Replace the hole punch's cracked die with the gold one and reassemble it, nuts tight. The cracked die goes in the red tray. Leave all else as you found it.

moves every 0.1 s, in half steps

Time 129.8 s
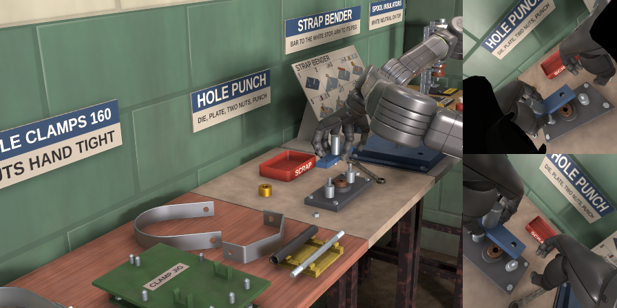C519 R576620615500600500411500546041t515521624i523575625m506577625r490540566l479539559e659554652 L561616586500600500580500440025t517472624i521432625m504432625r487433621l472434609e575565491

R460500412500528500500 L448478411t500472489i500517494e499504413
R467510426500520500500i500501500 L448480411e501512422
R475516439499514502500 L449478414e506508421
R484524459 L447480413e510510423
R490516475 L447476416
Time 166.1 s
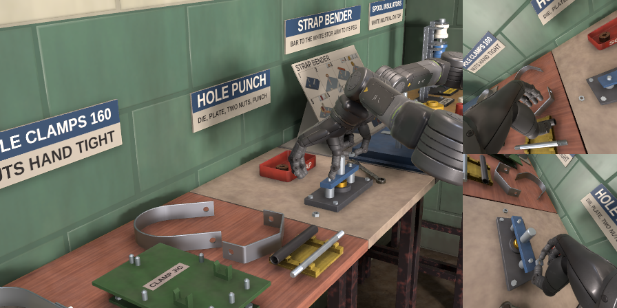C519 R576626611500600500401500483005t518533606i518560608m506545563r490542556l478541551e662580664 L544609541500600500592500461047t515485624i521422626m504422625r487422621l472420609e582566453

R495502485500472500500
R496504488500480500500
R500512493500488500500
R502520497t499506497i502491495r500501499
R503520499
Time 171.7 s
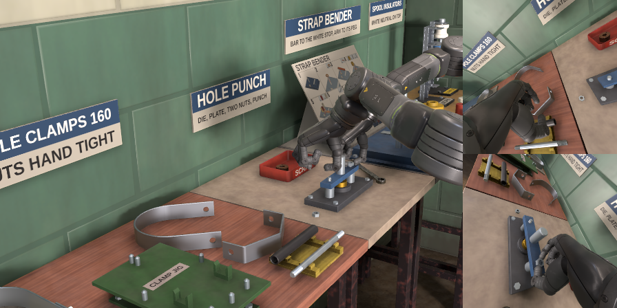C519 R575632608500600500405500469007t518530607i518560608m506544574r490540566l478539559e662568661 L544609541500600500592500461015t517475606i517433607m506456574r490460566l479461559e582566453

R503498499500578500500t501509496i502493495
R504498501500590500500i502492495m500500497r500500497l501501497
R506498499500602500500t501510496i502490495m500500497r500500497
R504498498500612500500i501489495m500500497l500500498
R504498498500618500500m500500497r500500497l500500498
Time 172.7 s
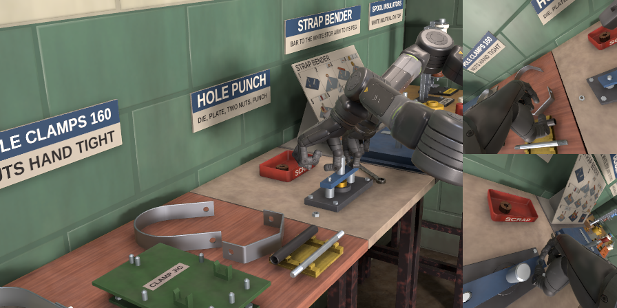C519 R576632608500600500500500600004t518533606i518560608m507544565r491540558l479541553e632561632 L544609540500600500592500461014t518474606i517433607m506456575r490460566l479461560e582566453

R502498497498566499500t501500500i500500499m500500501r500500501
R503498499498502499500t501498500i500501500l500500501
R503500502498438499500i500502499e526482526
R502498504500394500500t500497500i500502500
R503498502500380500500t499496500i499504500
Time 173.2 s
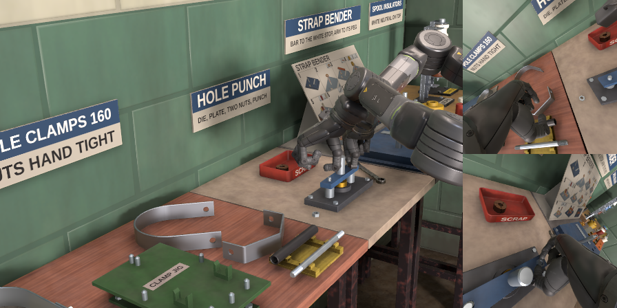C519 R576632608500600500489500599008t518531606i518563608m506544566r491540559l478540554e634560634 L544608540500600500592500461014t518474606i517433607m506456575r490460566l479461560e582566453

R502498501500380500500t499496500
R501498503500380500500t500498500m500500501r500500501l500500501
R501498503500380500500i500501500m500500504r500500503l500500502e582514579
R501498503498382499500m500500506r500500504
R499498502500390500500t500500501m500500506r500500504l500500502
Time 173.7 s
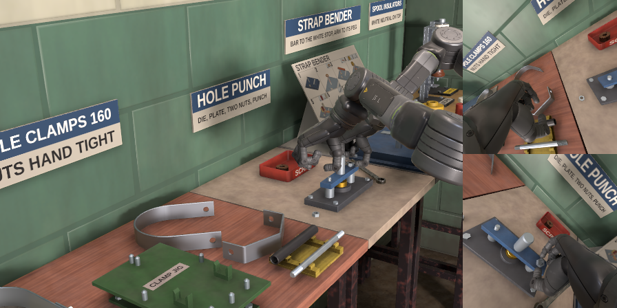C519 R576632608501600501408501540012t518527606i517566608m507543570r491540562l478540555e652562653 L544609540500600500592500461014t518474606i517433607m506456575r490460566l479461560e582566453

R499498502499402502500r499500503e557522544
R500498500497414501500t499502500i500497500m500500503r499500503l501499504
R499496502497430501500t500505500i501495500
R499498502499448502500t500505500i501495500r500500501
R500498500500472500500t500504500i501495500
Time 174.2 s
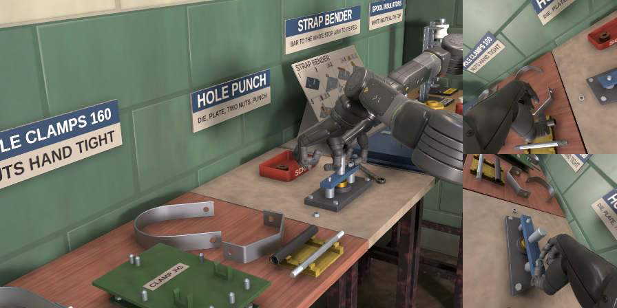C519 R575632608500600500404500472007t518531607i518562608m507543574r490540566l479539559e662568660 L544609541500600500592500461014t518474606i517433607m506456575r490460566l479461560e582566453

R501500498500494500500
R501500498500526500500t500500498i500497498m500500499
R503500499500556500500t501505497i501494496m500500497r500500497l500500498e485500493
R504498501500574500500t501509495i501491494
R504498501500590500500i502491495m500500497r500500497l501500497
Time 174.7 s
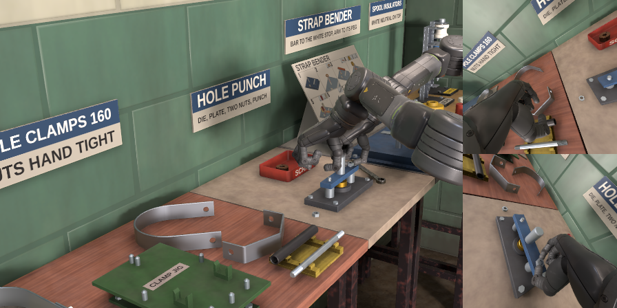C519 R575632608500600500400500492005t518532606i518560607m507543573r490540565l479539558e659568659 L544609540500600500592500461014t518474606i517433607m506456575r490460566l479461560e582566453

R504496498500602500500t501509496i502490495m500500497r500500497
R504496498500614500500m500500497r500500497l501501498
R504496498502618501500t501509496i502489495m500500497r500500497l500500498
R504496498502620501500m500500497r500500497l500500498
R504496498500620500500
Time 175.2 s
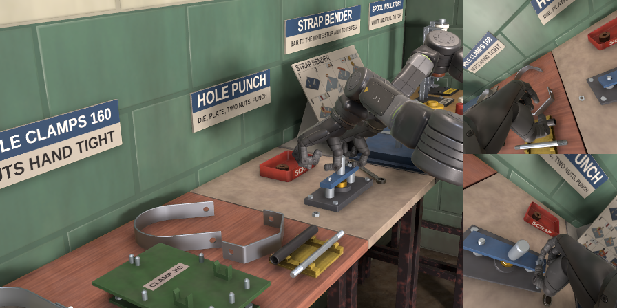C519 R576632608500600500441500581003t517533606i519559608m507544568r490540560l479540555e642563645 L544609540500600500592500461014t518474606i517433607m506456575r490460566l479461560e582566453

R502498497501622498500m500500497r500501497l500501498e429498418
R502498497501620498500t502508496i501490495r500500498l500500498e439492415
R502498497501598498500t501504498i500496498m500500499r500500499l500500499
R502496497498566499500t500499500i499500500m500500502r500500501l500500501
R503498499498504499500i500501500r500500502l500500502
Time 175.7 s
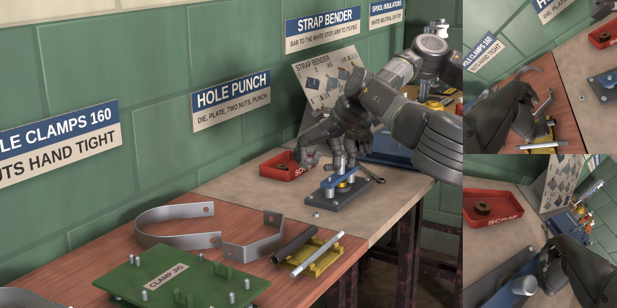C519 R576632608500600501522499598003t517533606i519560608m507544565r490540558l478540552e629563629 L544609540500600500592500461014t518474606i517433607m506456575r490460566l479461560e582566453

R502498504498438499500t500498500i500501499e527480527
R502498504500394500500t500497500i500501499
R502496504500380500500t500495500i500503499
R501500503500380500500t500494501i499506500m500500503r500500502l500500502
R501498503500378500500t500497500i499506500m500500505r500501503
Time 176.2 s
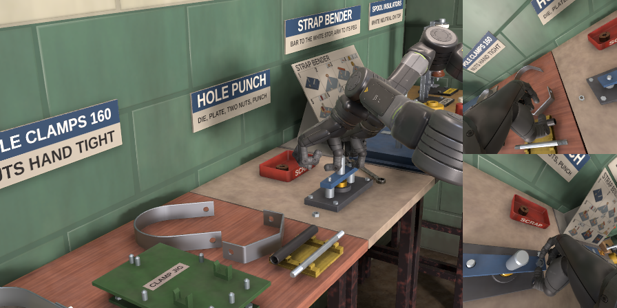C519 R576632608500600500449500586012t517527606i519564608m507544568r490540560l478540555e641560641 L544609540500600500592500461014t518474606i517433607m506456575r490460566l479461560e582566453

R501498503498380499500t501500500i499503500m500500505r500500504e580516578
R501498503498382499500t500501500i499500500m500500504r500501503l500500502
R499498502499390502500t500501500r500500502
R500498500499402502500r500500502e555522543
R500498500497414501500t500502500i500498500m500500501l501499502
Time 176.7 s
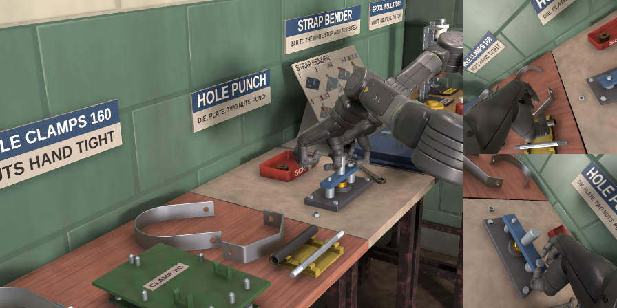C519 R576632608500600501401500513013t517527606i517567608m507543573r490541564l478540557e658565658 L544609540500600500592500461014t518474606i517433607m506456575r490460566l479461560e582566453

R497496501497432501500t500504500i500495500l501499502
R499498502499450502500t500504500i501495500r500500501e511518512
R500498500499472502500t500503500i501495500
R503498499500488500500t500502500i501495500
R501498498t500498500i500499500
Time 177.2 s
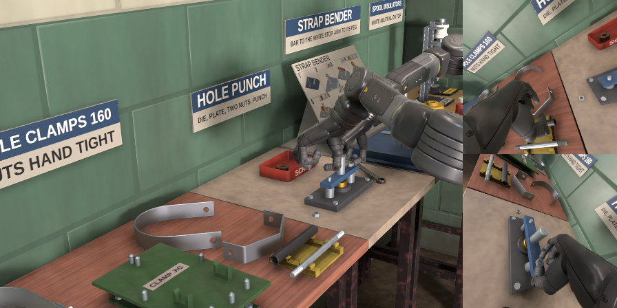C519 R575632608500600500405500468006t517531607i518561608m507543574r490540566l479539559e662568660 L544609541500600500592500461014t518474606i517433607m506456575r490460566l479461560e582566453

Rt500501498i500497498m500500499r500500499l500500499
Rt501506497i501494496m500500497r500500497l500500498
Rt501510496i502491495l501500497
R503498499500504500500t501508496m500500497r500500497
R504498501500528500500t501510495i502489495m500500497r500500497l501501497e497498498
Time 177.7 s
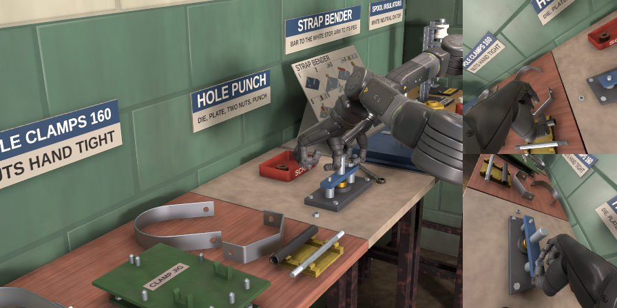C519 R575632608500600500405500469005t518532606i519559607m507543571r490540563l479539557e661568660 L544609541500600500592500461014t518474606i517433607m506456575r490460566l479461560e582566453

R506500499500556500500t501510496m500500497e488506497
R506500499500578500500m500500497r500500497l500500498
R504500498500594500500m500500497r500500497l500500498
R504500498501606498500
R504500498500614500500m500500497r499501497l500501498
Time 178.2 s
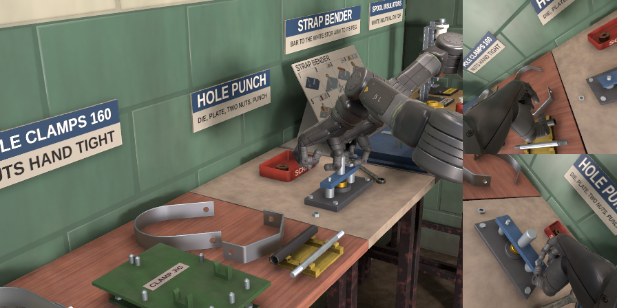C519 R576632609500600500406500534004t518533606i519560608m507543566r491540559l479540553e654565655 L544609541500600500592500461014t518474606i517433607m506456575r490460566l479461560e583566453

R504500498500620500500
R504500498500620500500e416484417
R503500495501620498500m500501498r500501499l500501499
R503500495501620498500e427498414
R503500495501618498500t501508496i501490495e437498416
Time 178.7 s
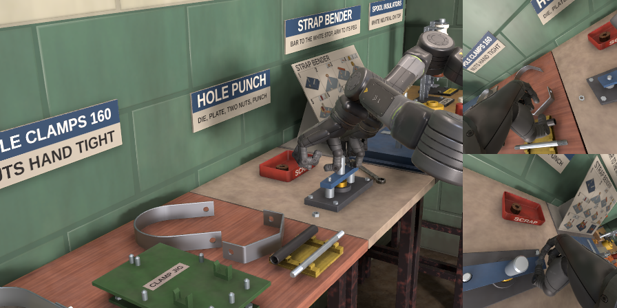C519 R576632608500600500482500598004t518533606i519560608m507544563r490542557l478541551e635562637 L544609540500600500592500461014t518474606i517433607m506456575r490460566l479461560e582566453

R502500497501596498500t500503498i500496498m500500501
R502500497500562500500t500499500i501500500m500499501r500499500l500499501
R501500498500496500500t500498500i501501500
R502500501500432500500t500497501i500501500
R502498504500392500500t500497500i499502499e549476553
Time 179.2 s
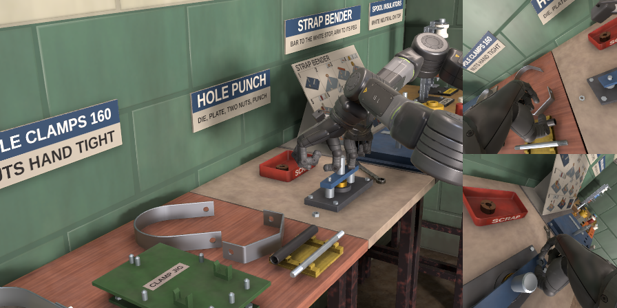C519 R576633608500600500507500600007t518531606i519562609m507544564r490541557l478540552e631562631 L543609540500600500592500461014t518474606i517433607m506456575r490460566l479461560e582566453

R502496504500382500500t500495500i500504499m500500501r500500501
R501496503500382500500t500497500i499505499m500500505r500500504l501499502
R501498503500380500500m500500506r500499504l501499505
R501498503498380499500i499501500m500500506r500500506e581520581
R501498503498380499500m500500505
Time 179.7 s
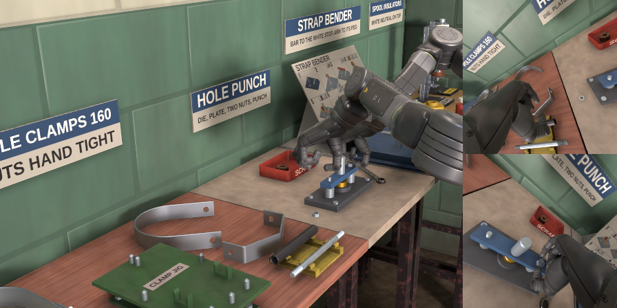C519 R576632608501600501424500565013t518527607i518567607m507543569r490540561l479539555e649561650 L544609540500600500592500461014t518474606i517433607m506456575r490460566l479461560e582566453

R499498502499392502500m499500504r500501503l500500503e568524556
R499498502499406502500r500500502l500500502e551518538
R499498502499418502500t500503500i500498500r500500502l500500502
R499498502499432502500t500505500i500495500m500500501
R500500500499450502500
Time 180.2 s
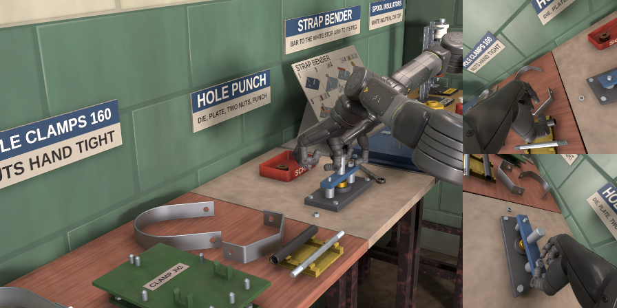C519 R575632608500600501402500480010t518529607i518565608m506543574r490540566l478539559e661567660 L544609540500600500592500461014t518474606i517433607m506456575r490460566l479461560e582566453

R500498500500472500500t500503500i501495500
R500498500500492500500t500498500i500499500e497500498
R503498499498526499500t500500499i500498499m500501499r500500499
R503498499500556500500t500504497i500495497m500500497r500500497l501500497e486488489
R503498499500574500500t501511495i502490495m500500497e476502489
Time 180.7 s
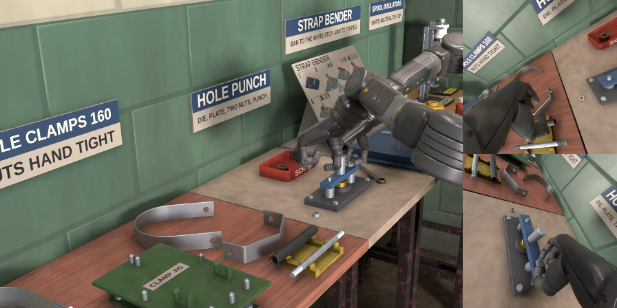C519 R575632608500600500401500485006t518531606i518560607m506544573r490541565l479539559e661566659 L544608541500600500592500461014t518474606i517433607m506456575r490460566l479461560e582566453

R503498499500588500500m500500497r500500497
R506498499500602500500t501510496i502490496m500500497r500500497l501500498
R504498498502616501500m500500497l501500498
R505498496501620498500t501510495m500500497r500500497l500500498
R503498495501622498500m500500497r500500497l500500498e416482419
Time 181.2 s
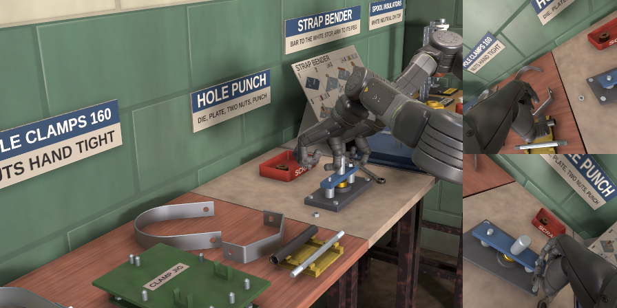C519 R576632609500600500427500568004t518532606i519560608m506543568r490540560l479539555e646563649 L544609541500600500592500461014t518474606i517433607m506456575r490460566l479461560e582566453

R503500495501620498500
R503500495501620498500i502490494m500500497r500501497l500501498
R502500497501620498500t500509496i501490495r500501498e437498416
R501498496500598500500t500504498i500495498m500500499r499500500
R501496496500566500500t500499500i499500500m500500502r500499501l500499501
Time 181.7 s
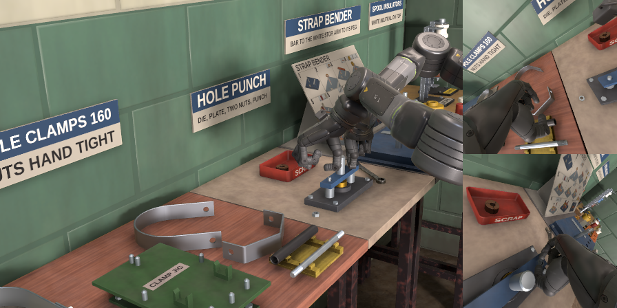C519 R576632608500600501517499599004t518533606i518560608m506543564r490541557l479540552e630562630 L544609540500600500592500461014t518474606i517433607m506456575r490460566l479461560e582566453

R503498499498502499500i501501499
R502498501498436499500t501497500i501501499e526482526
R502498504498394499500t500497500i500502500
R503498502500382500500t500495500i500503500
R502498504500380500500t500497500i500504500
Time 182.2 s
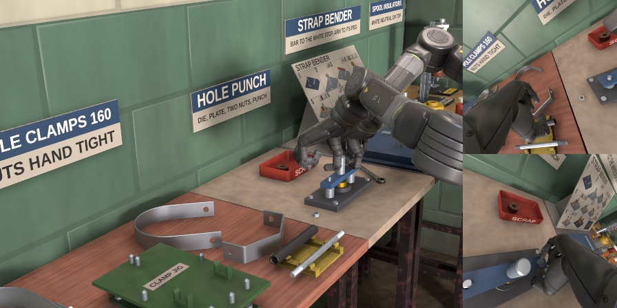C519 R576632608500600500478500598009t518530606i518563608m506544566r491540558l478539553e637560637 L544609540500600500592500461014t518474606i517433607m506456575r490460566l479461560e582566453

R501498503500380500500i500503500m500500501r500500502l501500501e576502578
R501498503500380500500i499502500m500500504l500500503
R501498503500380500500m500500506r499501504l500500503
R499498502499392502500t499500501r500500504l500499503e570532562
R499498502499404502500m500500504r500500504l500500502e557516542
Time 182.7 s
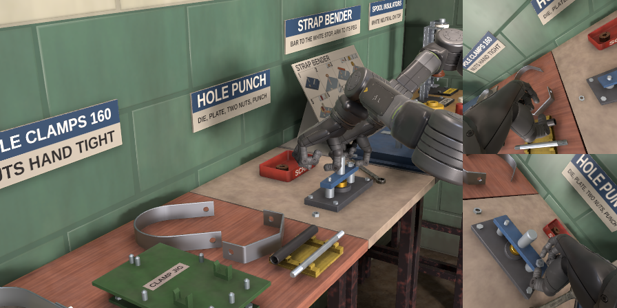C519 R576632608500600501402500522013t518527606i518567608m506543572r490540562l478539557e656564656 L544609540500600500592500461014t518474606i517433607m506456575r490460566l479461560e582566453

R500498500498416499500t499501500i500498500r500500504l500500503
R500498500498430499500t500505500i500495500
R497498501499448502500
R499498502499470502500i500495500
R502498501500490500500t500499500i500499500l501500500
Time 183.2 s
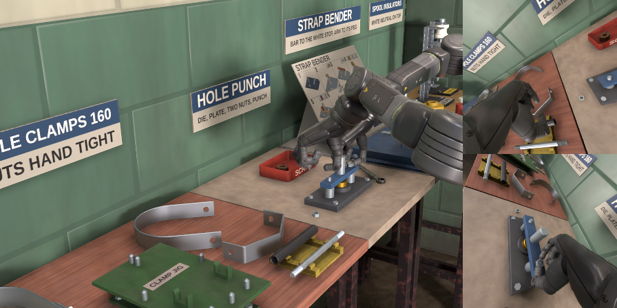C519 R575632608500600500405500468007t518531607i518562608m506543574r490540566l478539559e661568660 L544609541500600500592500461014t518474606i517433607m506456575r490460566l479461560e582566453

R503498499500522500500t500501498i501497498m500500499r500500499
R504500498501554498500t500505496i501494496m500500497r500500497l501501498e488486490
R504498498500574500500t501511495i502489494l501500497e476502489
R503498499500588500500i502490495m500500497r500500497
R504498498500602500500i502489495m500500497r500500497l500500497
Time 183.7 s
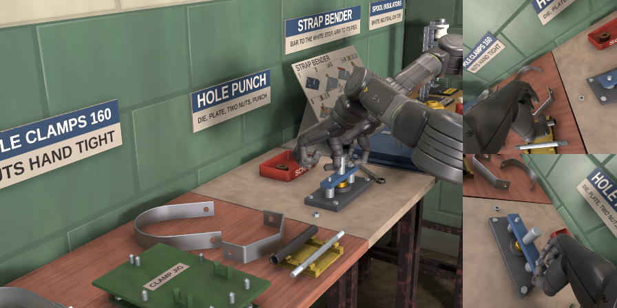C519 R576633609500600500401501513004t518532605i518560607m506543571r490540563l479539557e657567658 L544608541500600500592500461014t518474606i517433607m506456575r490460566l479461560e583566453

R504498498502612501500m500500497r500500497
R502498497502618501500m500500497r500500497l500500498e418472425
R502498497500622500500m500500497r500500497l501501498
R502498497501622498500
R502498497501620498500m500500497r500501497l500501498
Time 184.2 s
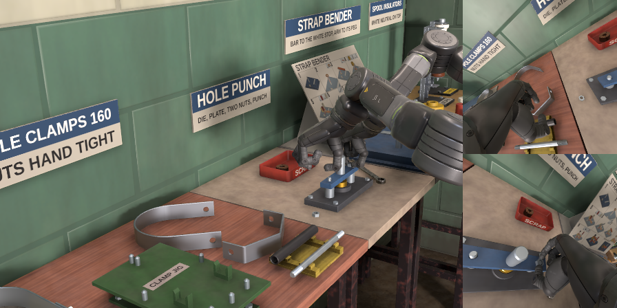C519 R576633608499600499449500586004t518533606i518560608m506543566r490540559l479540554e639562641 L544609540500600500592500461014t518474606i517433607m506456575r490460566l479461560e582566453

R503500495501620498500t501509496e437496416
R501498496500600500500t500504498i501495497m500500499r500500499
R501496496500572500500t500499500i500501500m500500502r500499501l500500501e468500450
R503496499498540499500m500500502
R503496499498518499500t501497501i500501500r500500501
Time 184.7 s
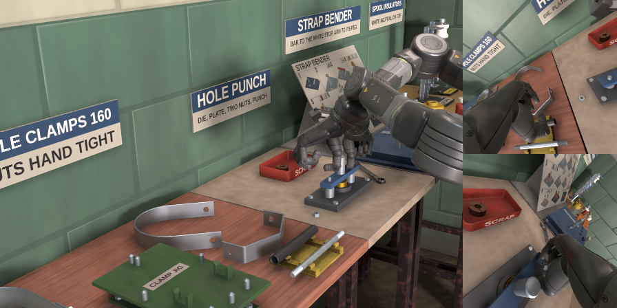C519 R576633608500600500531500595005t517532606i518562608m506543566r491540558l479540553e629562628 L544609540500600500592500461014t518474606i517433607m506456575r490460566l479461560e583566453

Rt501497501i500502499
Rt500495501i499503499l501500500
Rt500497500i500504500
Ri500503500
Ri500502500m500500503r500500502l500499502
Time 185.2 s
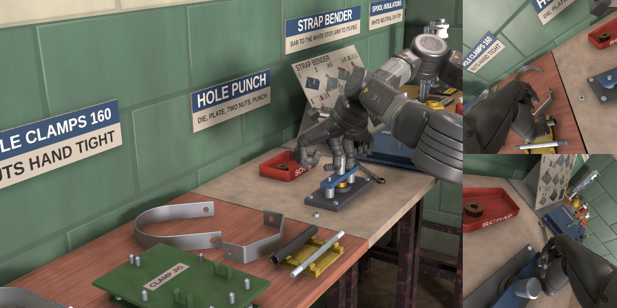C519 R576632607500600500533500595012t517528607i518566608m506543566r491540559l479540553e628563627 L544609540500600500592500461014t518474606i517433607m506456575r490460566l479461560e583566453

R503500502m500500505r500500504l500499504
R504500505m500500506r500499504
Rm500500505l500500504
R503498502r499500502l500500502
Rl500500502
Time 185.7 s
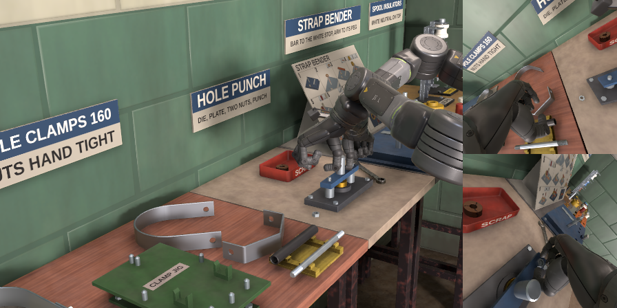C519 R576633608500600500533500595012t518528606i518567608m506543573r490539564l479539558e629563628 L544609540500600500592500461014t518474606i517433607m506456575r490460566l479461560e583566453

Rr500500502
R502498501500490500500r500500502
R502498501500448500500
R502498504500406500500r500501501
R502496504500384500500
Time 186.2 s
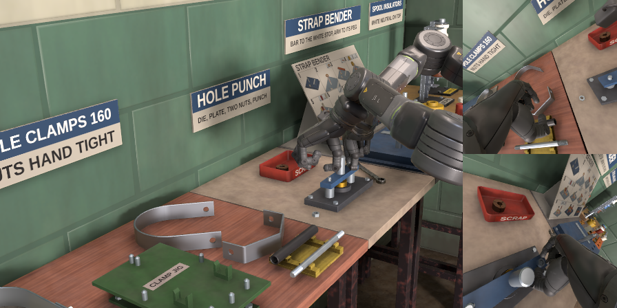C519 R576633608500600500501500600012t518528606i518567608m506543574r490540566l479539559e632561632 L544609540500600500592500461014t518474606i517433607m506456575r490460566l479461560e582566453

R502496504500380500500e564486570
R501498503500380500500
R501498503500380500500
R501498503499380502500e582522579
R499498502499384502500
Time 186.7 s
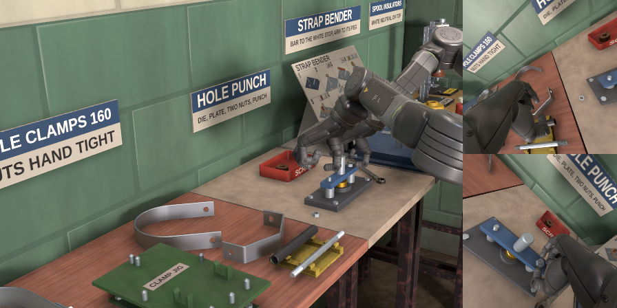C519 R576633608501600500409500542012t518527606i518567608m506543574r490540566l479539559e650561651 L544608540500600500592500461014t518474606i517433607m506456575r490460566l479461560e582566453

R499498502499396502500e564522551
R499498502499410502500
R499498502497422501500t500504500i500496500e532516523
R499498502500436500500t500505500i500495500
R500498500500454500500
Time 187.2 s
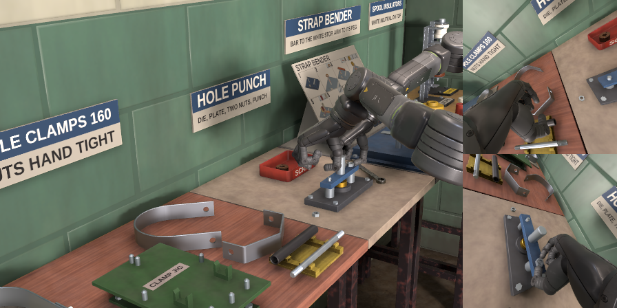C519 R575633609500600501404500473007t518531606i518563608m506543574r490540566l479539559e661566659 L544609541500600500592500461014t518474606i517433607m506456575r490460566l479461560e582566453

Ri501495500
R503498499500502500500t500499499i500499499
R503498499500536500500t500502498i501496498m500500498r500500498l500500499e493496496
R503498499500562500500t500507496i501493496m500500497r500500497l500500497e486504496
R503498499500578500500t501508496i502491495m500500497l501500497
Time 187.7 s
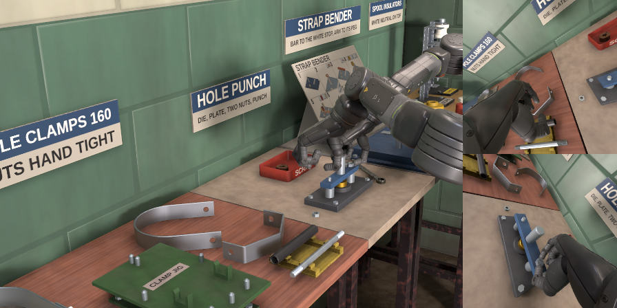C519 R575633609500600500400500496005t517532605i518560607m506543571r490540564l478539557e660567660 L544608540500600500592500461014t518474606i517433607m506456575r490460566l479461560e583566453

R503498499500594500500t501509496i502490495m500500497r500500497
R503496499502608501500t501510497i502490496m500500497r500500497l501501498
R504496498502616501500m500500497l500500498
R502498497502620501500t501510496i501490495m500500497r500500497l500500498
R502498497500620500500m500500497l500500498e418486418
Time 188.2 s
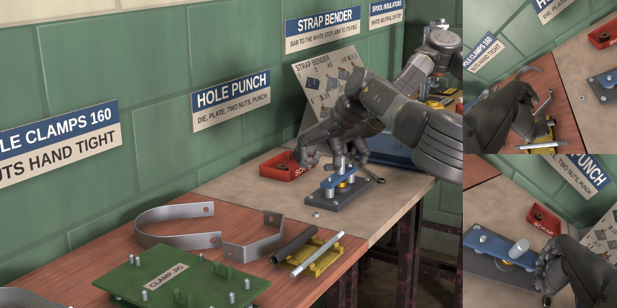C519 R576633608500600499439500579003t517533606i518559608m506543567r491540560l479540554e645563648 L544609540500600500592500461014t518474606i517433607m506456575r490460566l479461560e582566453

R504498498501622498500t502511495i502489495m500500497r500501497l500501498
R504498498501620498500e429504418
R502498497501614498500t502509496i502492496l500500499e444496421
R501498498501590498500t501503499i500497499m500500501r500499501l500499500
R501498498501550498500t500499500i499501500l500499501
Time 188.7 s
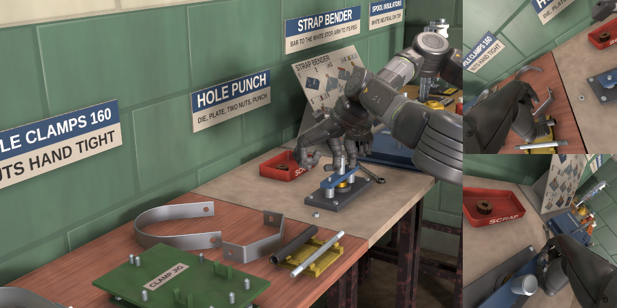C519 R576633608500600500520500598003t516533606i519559608m506543565r491541558l478540552e630562629 L544609540500600500592500461014t518474606i517433607m506456575r490460566l479461560e582566453

R502498501498484499500t500498500i499501500
R502498504498422499500t500497500i499501499
R502498504498386499500t500497500i499502499
R502498504500380500500t500495500i499506499m500500502r500500501l500500501e562486569
R501498503500380500500m500500505r500500503l500500503
